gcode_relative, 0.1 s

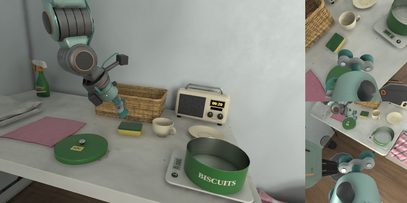R 462 -87 450, -2 69 -72, 100 2 -1, 40. L 480 349 170, 65 16 -75, -16 -93 -34, 40. Camera 292 -125 349, 51 81 -29, 86 -51 8

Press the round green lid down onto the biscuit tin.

T2 G91 G1 X-9.8 Y9.9 Z-1.6 A-1.0 B3.6 C1.5 S40.0
